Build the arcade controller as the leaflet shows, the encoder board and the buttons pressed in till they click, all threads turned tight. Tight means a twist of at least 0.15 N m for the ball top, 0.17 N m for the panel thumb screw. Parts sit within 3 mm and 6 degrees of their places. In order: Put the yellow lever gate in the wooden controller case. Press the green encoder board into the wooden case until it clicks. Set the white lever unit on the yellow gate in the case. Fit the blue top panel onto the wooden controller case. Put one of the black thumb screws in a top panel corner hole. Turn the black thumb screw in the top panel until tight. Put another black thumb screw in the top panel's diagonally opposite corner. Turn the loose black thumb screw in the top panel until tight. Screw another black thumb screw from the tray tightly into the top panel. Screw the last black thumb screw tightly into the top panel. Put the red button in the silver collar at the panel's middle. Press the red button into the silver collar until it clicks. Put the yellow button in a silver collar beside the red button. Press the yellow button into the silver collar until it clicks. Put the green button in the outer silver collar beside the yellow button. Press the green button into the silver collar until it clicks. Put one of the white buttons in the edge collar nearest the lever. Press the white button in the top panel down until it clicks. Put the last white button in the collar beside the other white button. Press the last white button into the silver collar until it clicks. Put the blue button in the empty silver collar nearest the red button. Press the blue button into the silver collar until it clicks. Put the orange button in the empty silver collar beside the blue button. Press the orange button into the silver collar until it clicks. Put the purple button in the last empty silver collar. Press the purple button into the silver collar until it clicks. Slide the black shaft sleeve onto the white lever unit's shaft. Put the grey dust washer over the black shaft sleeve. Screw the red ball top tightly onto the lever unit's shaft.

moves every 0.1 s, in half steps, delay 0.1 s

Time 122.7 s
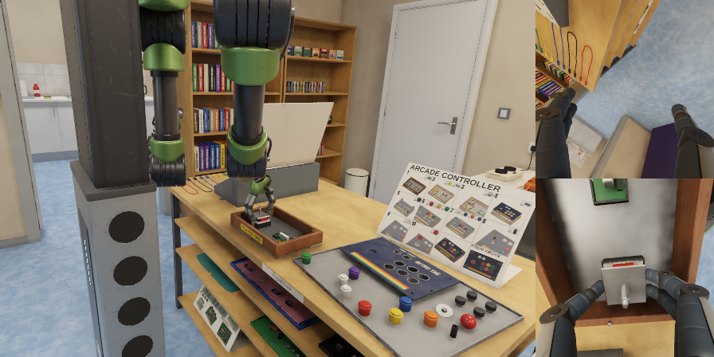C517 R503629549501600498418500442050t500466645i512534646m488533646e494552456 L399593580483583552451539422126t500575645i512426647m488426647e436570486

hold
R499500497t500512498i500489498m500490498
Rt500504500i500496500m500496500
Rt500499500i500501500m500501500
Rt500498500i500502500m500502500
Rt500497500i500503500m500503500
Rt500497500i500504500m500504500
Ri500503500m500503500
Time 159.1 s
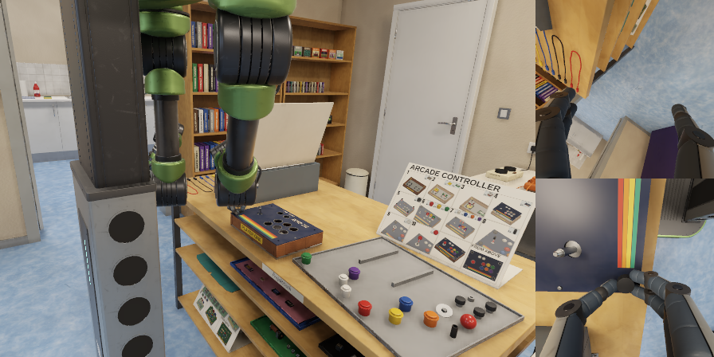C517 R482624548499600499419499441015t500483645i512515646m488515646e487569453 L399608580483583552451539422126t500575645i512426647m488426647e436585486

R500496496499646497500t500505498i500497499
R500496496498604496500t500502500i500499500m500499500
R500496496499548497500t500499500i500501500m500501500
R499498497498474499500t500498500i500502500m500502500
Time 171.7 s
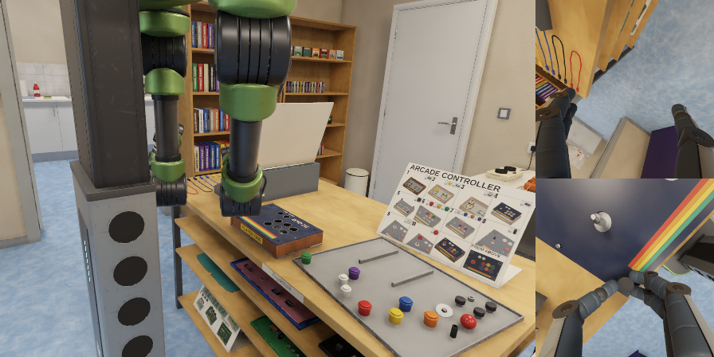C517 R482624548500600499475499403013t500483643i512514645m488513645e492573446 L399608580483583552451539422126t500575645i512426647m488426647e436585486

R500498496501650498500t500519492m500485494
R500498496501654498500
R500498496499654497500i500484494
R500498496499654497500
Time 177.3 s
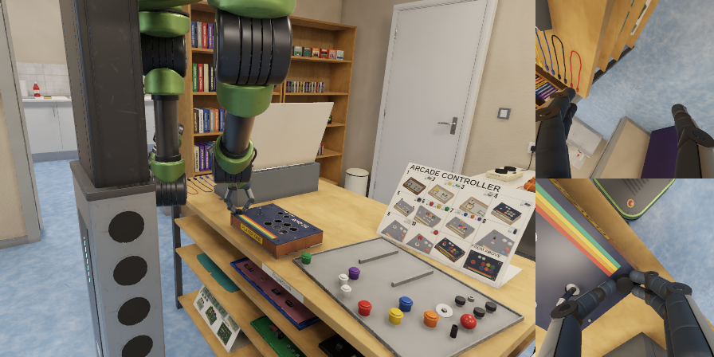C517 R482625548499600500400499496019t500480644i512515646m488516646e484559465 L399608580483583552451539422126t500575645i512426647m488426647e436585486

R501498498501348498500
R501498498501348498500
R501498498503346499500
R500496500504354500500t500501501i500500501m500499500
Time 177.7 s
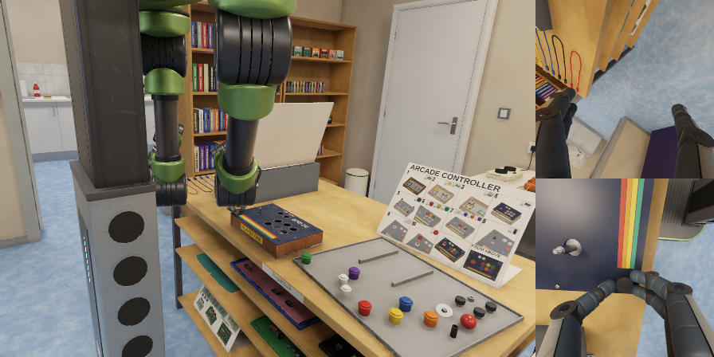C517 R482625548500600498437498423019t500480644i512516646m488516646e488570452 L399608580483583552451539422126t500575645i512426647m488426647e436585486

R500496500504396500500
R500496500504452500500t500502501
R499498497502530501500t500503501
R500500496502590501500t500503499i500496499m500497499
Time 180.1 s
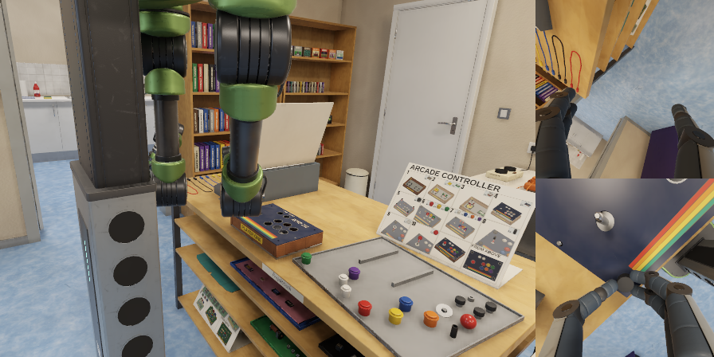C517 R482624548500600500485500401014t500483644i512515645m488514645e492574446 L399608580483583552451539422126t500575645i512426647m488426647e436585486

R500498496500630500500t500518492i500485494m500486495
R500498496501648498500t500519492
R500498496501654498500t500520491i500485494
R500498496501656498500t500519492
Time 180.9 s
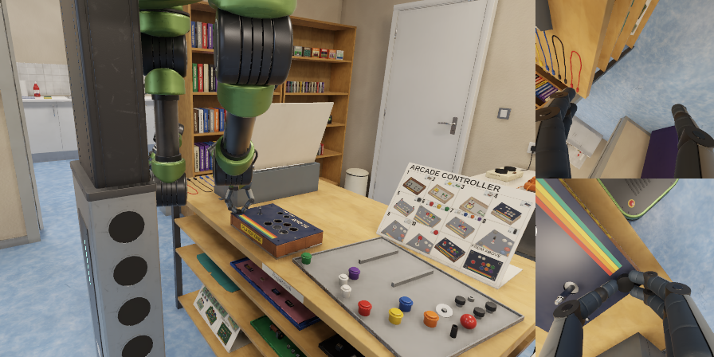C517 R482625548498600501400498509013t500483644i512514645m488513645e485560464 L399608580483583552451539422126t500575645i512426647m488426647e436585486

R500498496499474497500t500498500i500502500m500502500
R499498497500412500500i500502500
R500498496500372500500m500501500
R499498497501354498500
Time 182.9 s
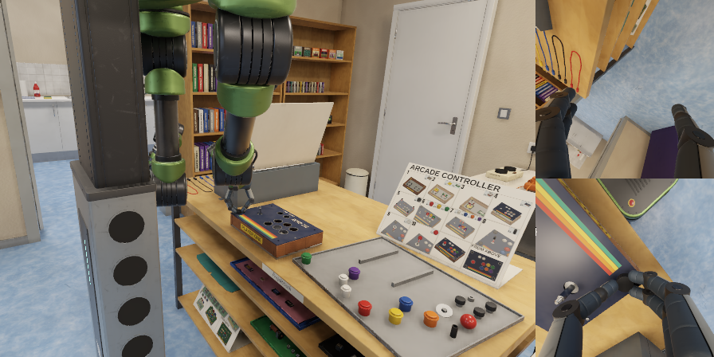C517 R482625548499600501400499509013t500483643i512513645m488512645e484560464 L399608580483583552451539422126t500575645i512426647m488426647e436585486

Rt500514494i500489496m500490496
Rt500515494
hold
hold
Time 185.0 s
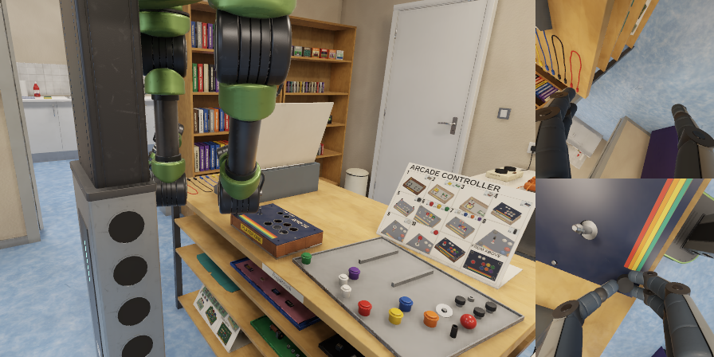C517 R482625548499600499451498413013t500483643i512513645m488513645e490572448 L398608580483583552451539422126t500575645i512426647m488426647e436585486

R502496497502654497500
R502498497501654498500t500518492i500486494
R500496496499646497500t500513495i500489496m500489496
R500496496499604497500t500504499i500496499m500496499
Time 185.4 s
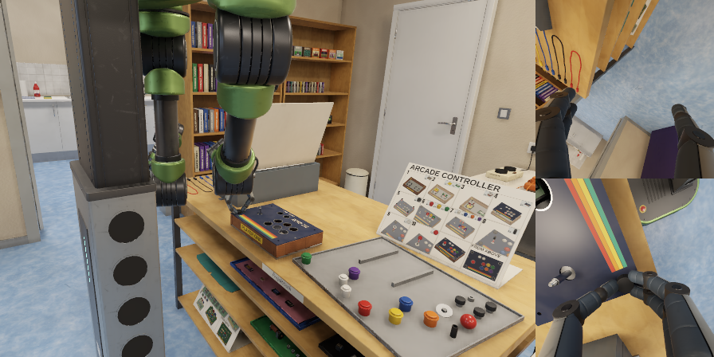C517 R482625548499600500402499480013t500483643i512513645m488513645e485563460 L399608580483583552451539422126t500575645i512426647m488426647e436585486

R502496497499548497500t500499500i500501500m500501500
R501498498499472497500t500498500i500502500m500502500
R501498498500410500500
R499498497500370500500t500499500
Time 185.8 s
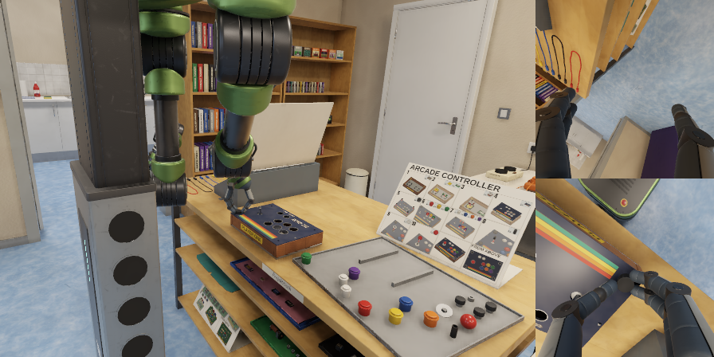C517 R483625548500600500402500519017t500481644i512516646m488515646e484556467 L399608580483583552451539422126t500575645i512426647m488426647e436585486

R499498497500352500500
R499498497503348499500
R500498500503346499500
R500498500504346500500m500500499
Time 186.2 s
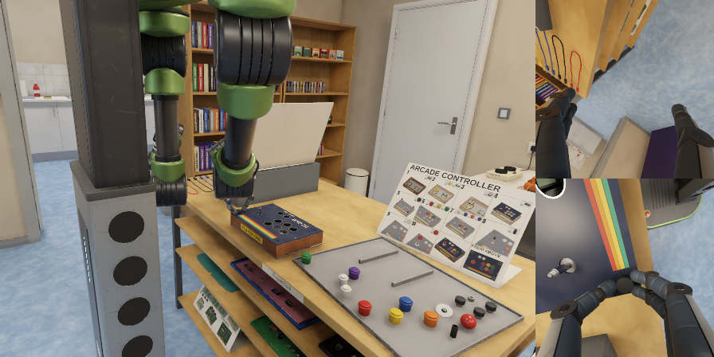C517 R482625548499600498415498447018t500480644i512516646m488516646e487567455 L399608580483583552451539422126t500575645i512426647m488426647e436585486

R500496500504354500500t500496502i500502501m500502501
R499496502504396500500t500505499i500495499m500495499
R499496502504452500500t500515495i500487496m500487496
R500498500503528499500t500523489i500481492m500481492
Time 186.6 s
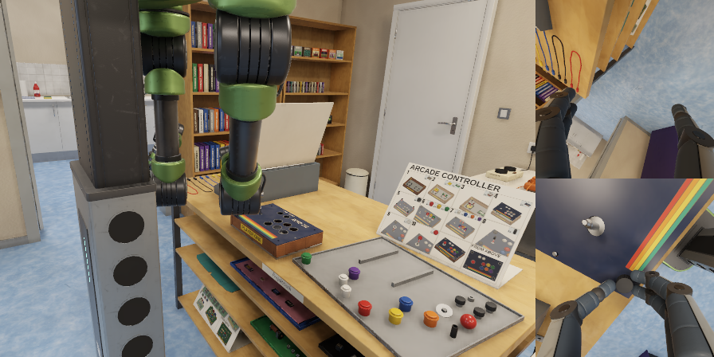C517 R482625548500600498472498404020t500479644i512516646m488516646e492573446 L399608580483583552451539422126t500575645i512426647m488426647e436585486

R499498497502590501500t500514494i500488495m500487495
R499498497502630501500t500512496i500490496m500488496
R499498497503648499500i500490496
R499498497501654498500t500515495i500488496m500487495
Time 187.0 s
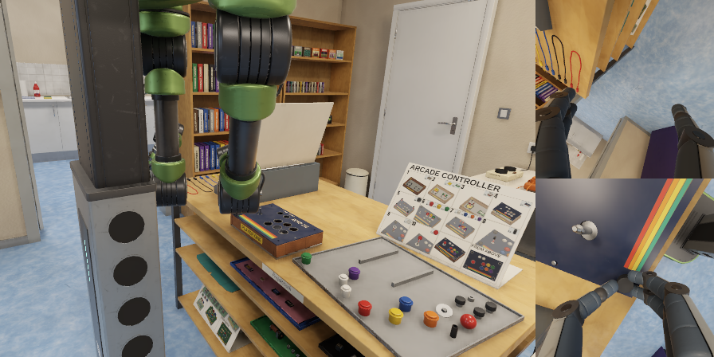C517 R482625548499600499451498413013t500483643i512513645m488513645e490572448 L399608580483583552451539422126t500575645i512426647m488426647e436585486

R499498497499654497500t500516493i500487495m500486494
R501498498499654497500t500517493
R500498496499646497500t500512495i500491496m500489496
R502496497500606496500t500504499i500497499m500496499
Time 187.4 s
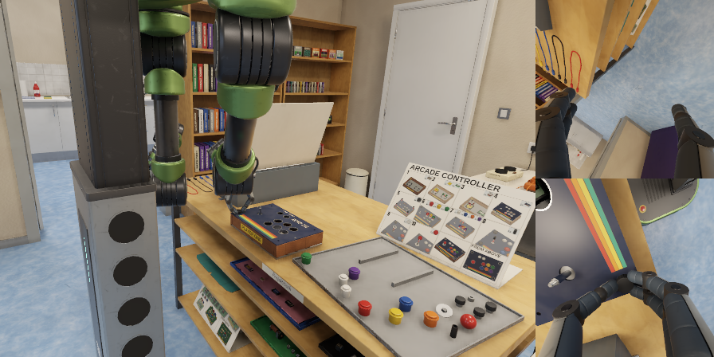C517 R482625548498600500402498479013t500483643i512512645m488513645e485563460 L399608580483583552451539422126t500575645i512426647m488426647e436585486

R502496497499550497500t500499500i500501500m500501500
R501498498498474499500t500498500i500502500m500502500
R501498498500412500500t500497500i500502500m500502500
R499498497500370500500
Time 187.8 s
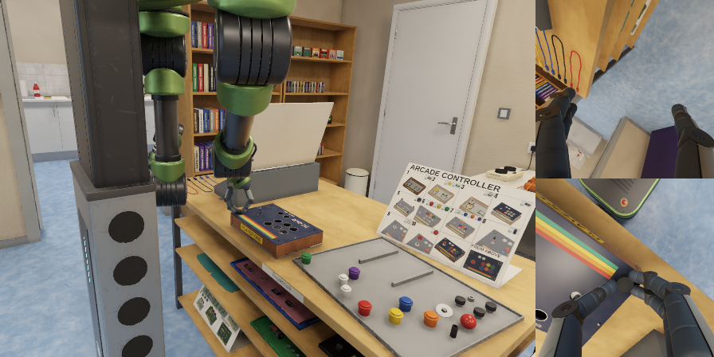C517 R482625548500600500402500519017t500481644i512515646m488515646e484556467 L398608580483583552451539422126t500575645i512426647m488426647e436585486

R499498497501352498500t500499500
R499498497501348498500t500501500
R501498498501348498500t500502500i500503500m500504500
R501498498503348499500t500501501i500504500
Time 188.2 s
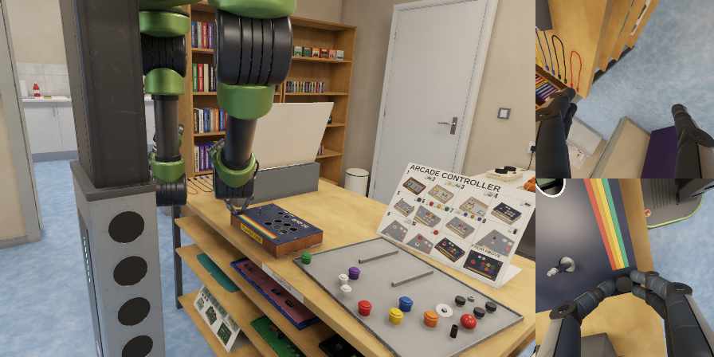C517 R482625548499600499416499446020t500479644i512516646m488516646e487568455 L399608580483583552451539422126t500575645i512426647m488426647e436585486

R500498500504354500500t500497502i500502501m500501501
R500498500504396500500t500503499i500495499m500494499
R500498500504452500500t500512495i500488496m500487496
R499498497502528501500t500521491i500482493m500482493
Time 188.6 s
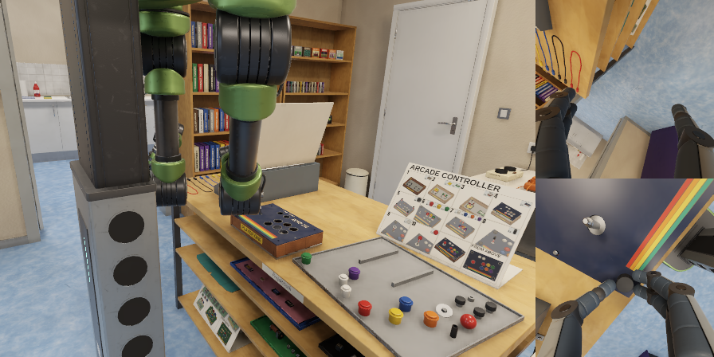C517 R482625548500600499479499402021t500479645i512518646m488518646e492573446 L399608580483583552451539422126t500575645i512426647m488426647e436585486

R499498497500590500500t500520491i500482493m500483493
R500498496500630500500
R500498496501648498500
R500498496501654498500
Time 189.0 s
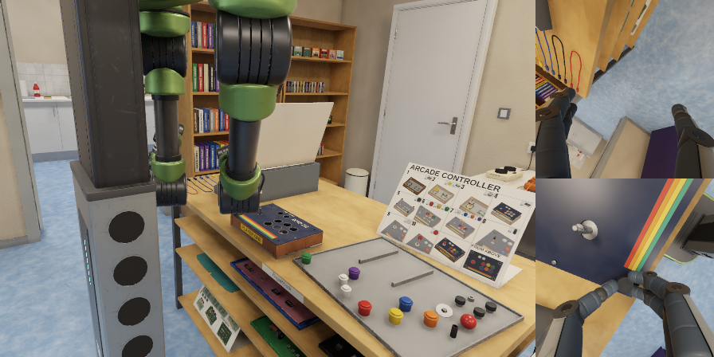C517 R482625548499600499451499413013t500483643i512513645m488513645e490572448 L399608580483583552451539422126t500575645i512426647m488426647e436585486

R500498496501656498500i500486494m500485494
R500498496499656497500
R500496496499648497500t500514495i500490496m500489496
R500496496498606496500t500505499i500496499m500496499
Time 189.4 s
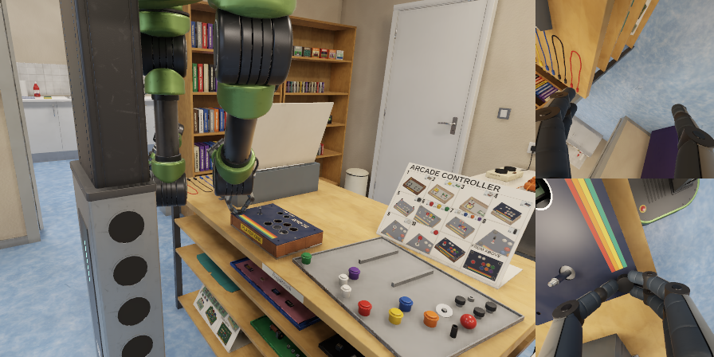C517 R482625548498600500402498479012t500483643i512513645m488513645e485563460 L399608580483583552451539422126t500575645i512426647m488426647e436585486

R500496496499550497500t500499500i500501500m500501500
R500498496499474497500t500498500i500502500m500502500
R499498497500412500500
R499498497500370500500
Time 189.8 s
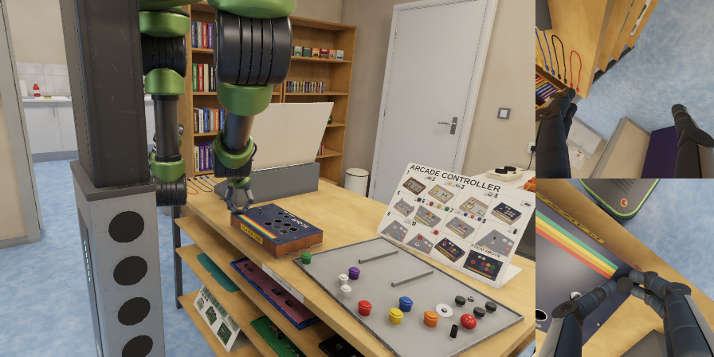C517 R482625548500600500402500522016t500481644i512514645m488514646e484556467 L399608580483583552451539422126t500575645i512426647m488426647e436585486

R499498497500354500500
R501498498501348498500
R501498498503348499500
R501498498503346499500t500501499
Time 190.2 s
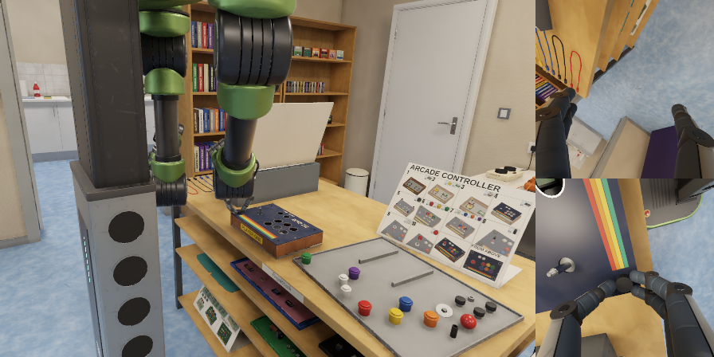C517 R482625548499600499416498446018t500480644i512515645m488515646e487567455 L399608580483583552451539422126t500575645i512426647m488426647e436585486

R499498497504356500500t500496501i500499501m500499501
R500496500506396499500t500505499i500496499m500496499
R500496500504452500500t500515495i500489496m500489496
R501498498503528499500t500523491i500483493m500483493
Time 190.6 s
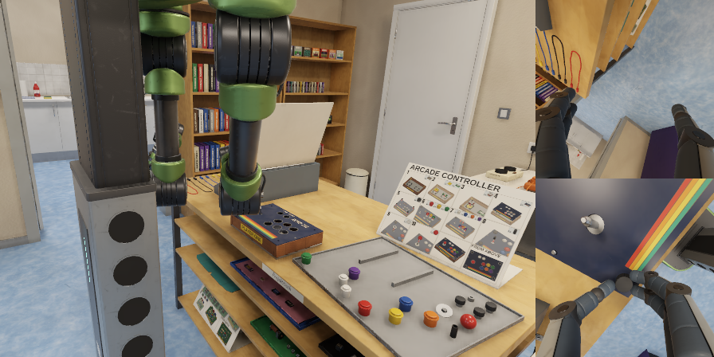C517 R482625548500600499479499402018t500479644i512515646m488514646e492574446 L399608580483583552451539422126t500575645i512426647m488426647e436585486

R502498497500590500500t500516494i500486494m500488495
R502498497500630500500t500516494i500485494m500487495
R502498497500648500500t500517493i500484494m500486494
R500498496501654498500t500520491i500483493m500484493
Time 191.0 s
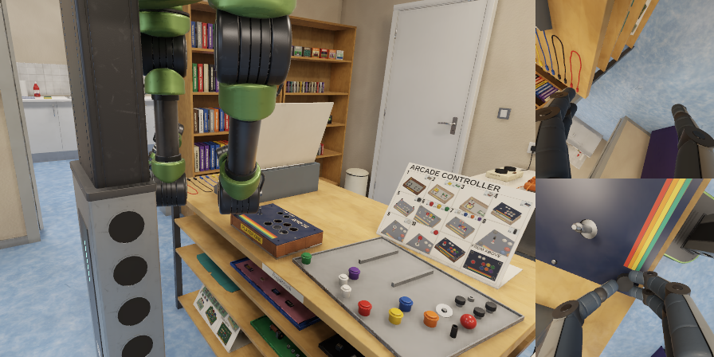C517 R482625548499600499451499413013t500483643i512514645m488512645e490572448 L398608580483583552451539422126t500575645i512426647m488426647e436585486

R500498496499656497500
R500498496499654497500
R502498494499646497500
R502496494499606497500
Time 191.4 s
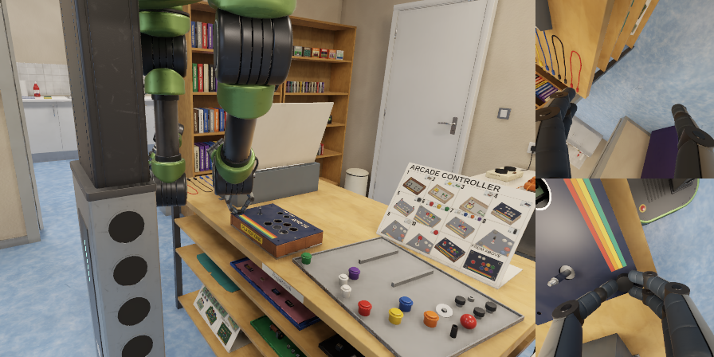C517 R482625548498600500402498480012t500483643i512513645m488512645e485563460 L399608580483583552451539422126t500575645i512426647m488426647e436585486

R502496494498560496500
hold
hold
R500496493500502500500
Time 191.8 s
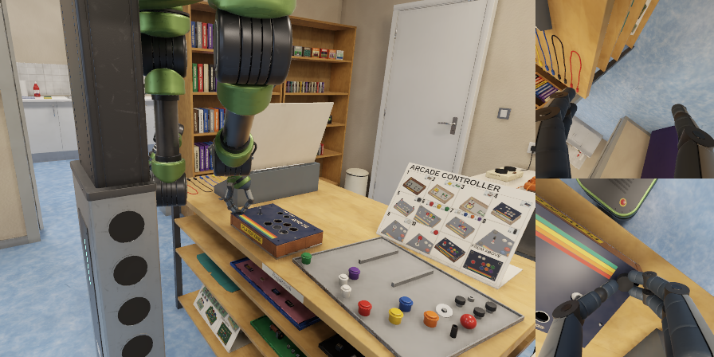C517 R482625548500600500403500526012t500483643i512513645m488512645e484555469 L399608580483583552451539422126t500575645i512426647m488426647e436585486

hold
hold
hold
R502498494500498500500t500510496i500491497m500492497
R502498497500488500500t500501500i500499500m500499500
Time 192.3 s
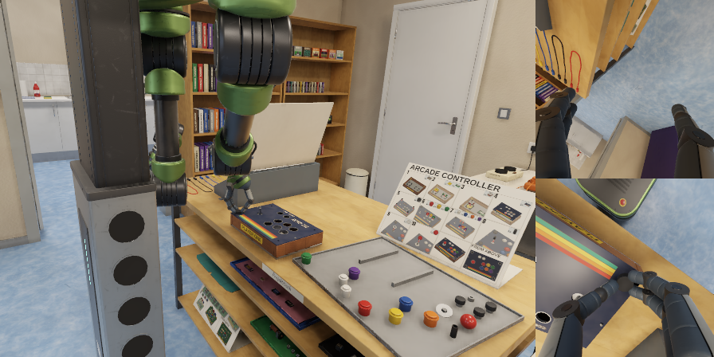C517 R482625548500600500404500527012t500483643i512513646m488512645e484555469 L399608580483583552451539422126t500575645i512426647m488426647e436585486

R502498497499448502500t500498500i500501500m500501500
R501500498499404502500t500497500i500502500m500502500
R501500498500368500500
R501500498503352499500
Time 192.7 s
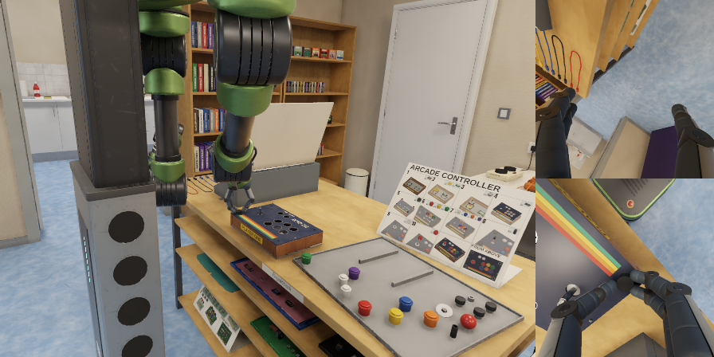C517 R482625548499600499400499497018t500480643i512516646m488515646e484558465 L399608580483583552451539422126t500575645i512426647m488426647e436585486

R501498498503346499500i500500499
R501498498503344499500t500501500m500500499
R501498498503344499500
R500496500506352499500t500496502i500498501m500499501
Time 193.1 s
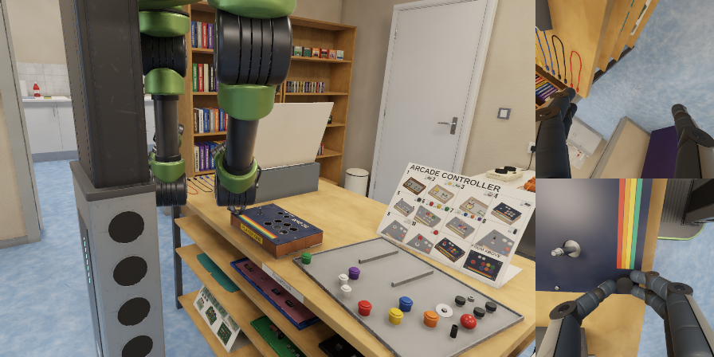C517 R482625548499600498436498423018t500480643i512516645m488515645e488569452 L399608580483583552451539422126t500575645i512426647m488426647e436585486

R499496502506394499500t500500501i500499500m500499500
R499498502504450500500t500510497i500492498m500491498
R500498500503526499500t500521491i500485493m500484493
R501498498502588501500t500521491i500483493m500483493
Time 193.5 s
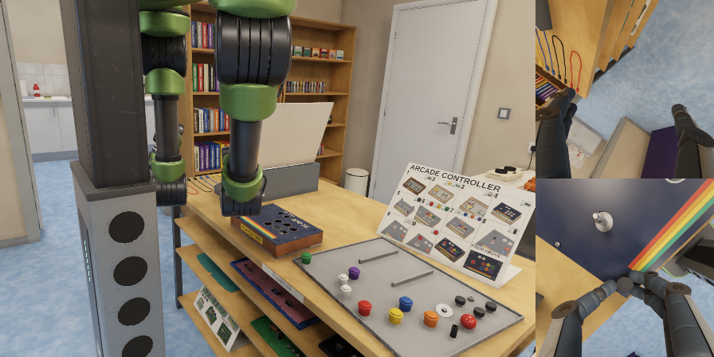C517 R482625548500600499484499401015t500482644i512514645m488513645e492574446 L399608580483583552451539422126t500575645i512426647m488426647e436585486

R501498498502630501500i500483493m500483492
R502496497503648499500i500485494m500483493
R502496497502654497500
R501496498502656497500
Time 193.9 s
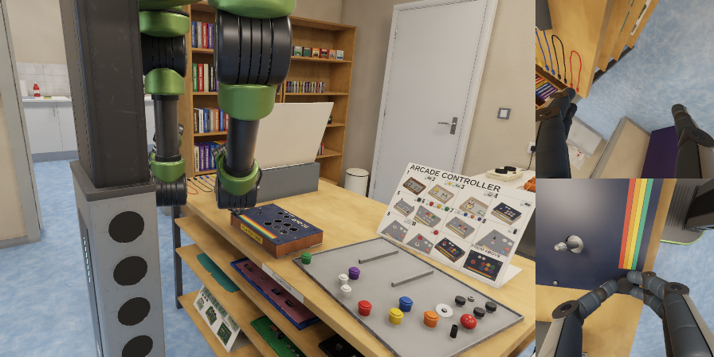C517 R482625548499600499434498425012t500483643i512512645m488513645e489571451 L398608580483583552451539422126t500575645i512426647m488426647e436585486

R500496500502656497500i500489495m500481492
R499496502499648497500t500520491i500491496m500478491
R500496504499608497500i500494497m500476490
R501496506499562497500
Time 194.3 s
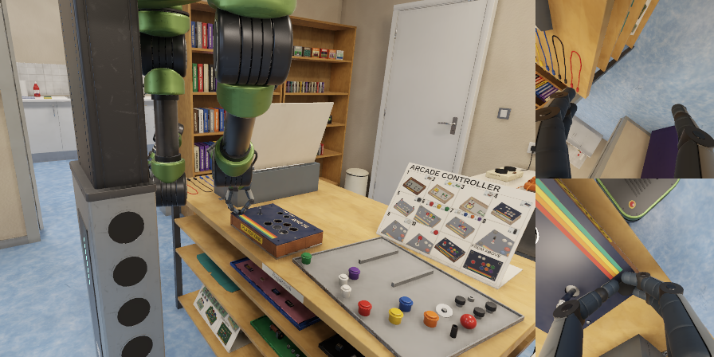C517 R482625547499600500400499509008t500484643i512503643m488516646e485560463 L399608579483583552451539422126t500575645i512426647m488426647e436585486

Ri500499500m500475490
Ri500501500m500477491
hold
hold
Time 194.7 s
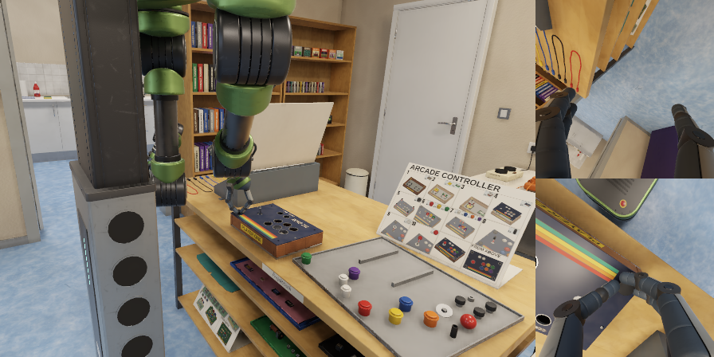C517 R482625547500600500403500525007t500485643i512502643m488517646e484556468 L398608580483583552451539422126t500575645i512426647m488426647e436585486

Rt500509497m500487497
Rt500499500i500499500m500499500
R503498507500500500500t500498500i500501500m500501500
R503498507500492500500t500497500i500503500m500502500
R502498508500460500500t500497500i500504500m500503500
R502498508502426501500
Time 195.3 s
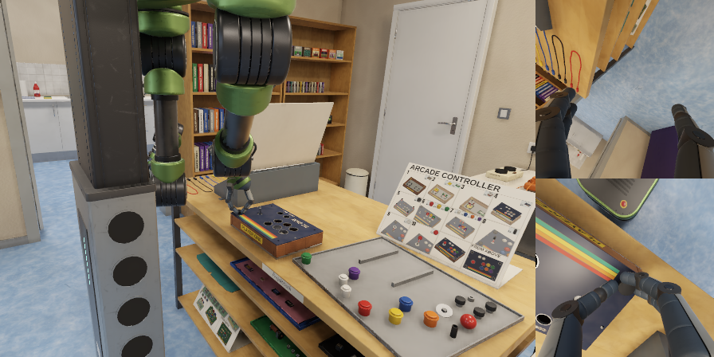C517 R482625547500600499403500524012t500482643i512503643m488519646e484555468 L398608580483583552451539422126t500575645i512426647m488426647e436585486

R499496509502398501500t500501500i500504500
R500496507502392501500t500499503i500510504m500503502
R500496507503418499500t500500502m500503501
Rt500501502m500502501
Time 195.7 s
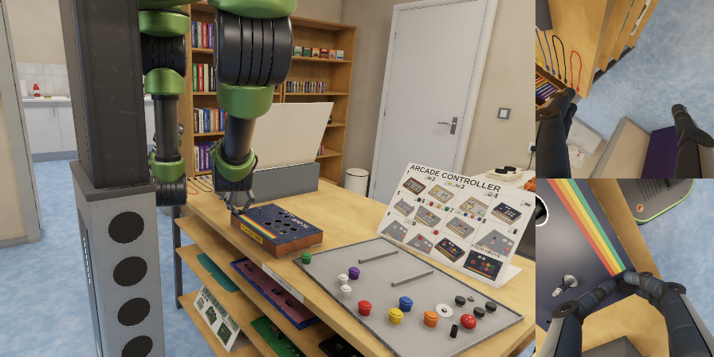C517 R483625547500600499404499473017t500481645i512509644m488521646e485563460 L399608580483583552451539422126t500575645i512426647m488426647e436585486

R497498505503484499500t500504500
R496500502502498501500t500501500i500502501
R496500502500512500500t500508497i500495499m500492498
R496500502500524500500t500516492i500488495m500485495
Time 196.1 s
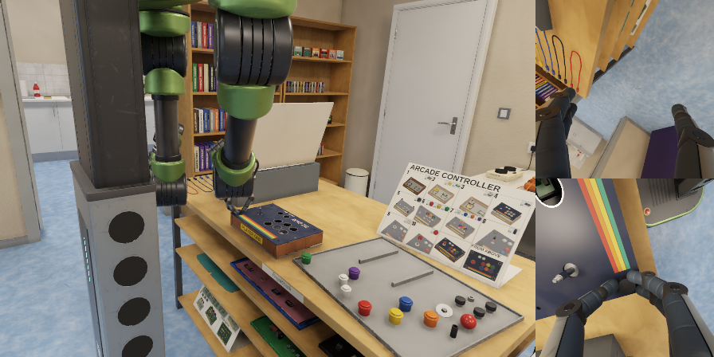C517 R483625547500600500407500463017t500483645i512511645m488522647e486566457 L399608580483583552451539422126t500575645i512426647m488426647e436585486

R496498502502536501500t500522489i500483493m500481493
R496498502502544501500t500520490i500484493m500485494
R496498502502548501500t500520490i500484493m500484494
R498498503502550501500
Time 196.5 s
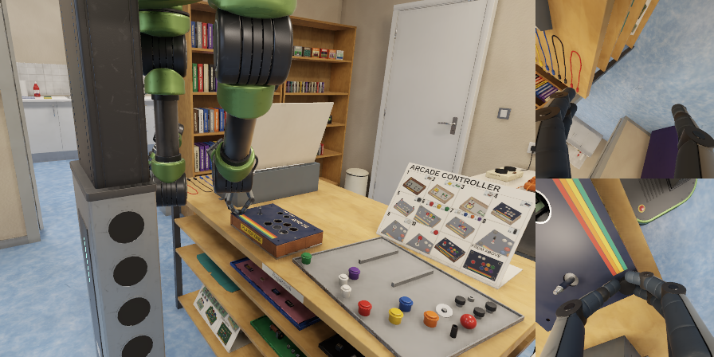C517 R483625547500600499402500478011t500486644i512509645m488518646e485563460 L399608580483583552451539422126t500575645i512426647m488426647e436585486

R497496505503550499500t500519491i500486494
R497496505503550499500i500488495
R497496505501550498500
R498496506502546501500t500518492i500491496
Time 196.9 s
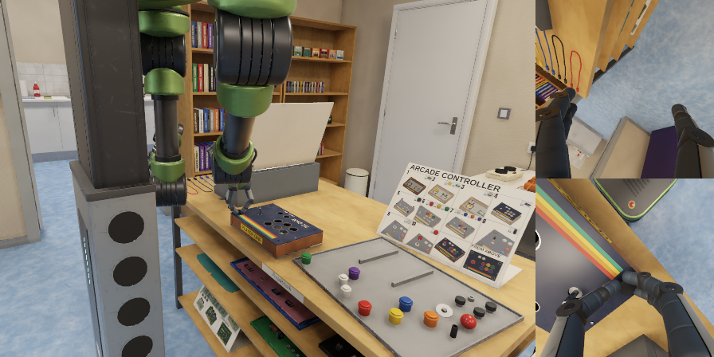C517 R483625547500600500400500508009t500486643i512505644m488518646e484559464 L398608580483583552451539422126t500575645i512426647m488426647e436585486

R498496506502534501500i500493497
Rt500517492i500495497m500484494
Rt500516493i500497498
Rt500515494m500485495
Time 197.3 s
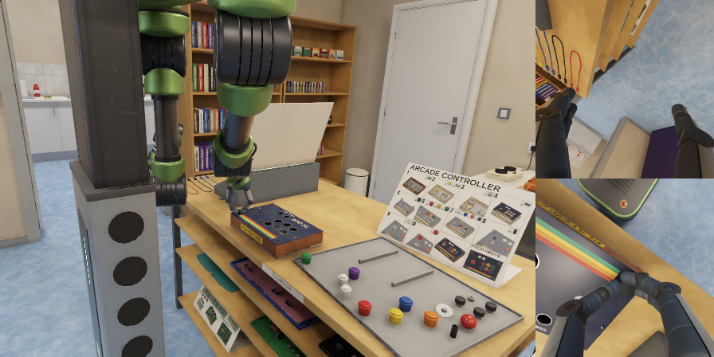C517 R483625547500600500403500526007t500486643i512503643m488519646e484555468 L398608580483583552451539422126t500575645i512426647m488426647e436585486

Ri500498499
hold
Rt500507497i500499499m500492497
Rt500500499i500500499m500499500
Rt500498500i500501500m500501500
Rt500498500i500503500m500503500
Rt500497500i500505500m500504500
Rt500494501i500513502m500506501
Rt500494501i500520503m500507501
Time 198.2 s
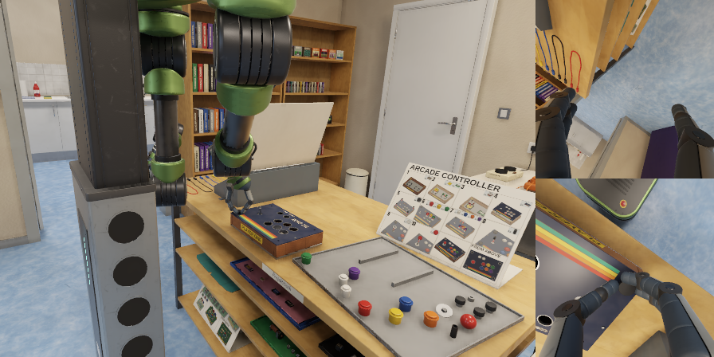C517 R483625546500600500404501527012t500483644i512504643m488521645e484555468 L398608580483583552451539422126t500575645i512426647m488426647e436585486

Ri500524504m500508502
Rt500496501i500524503m500507501
Rt500498501i500512502m500500501
Ri500499501m500495500
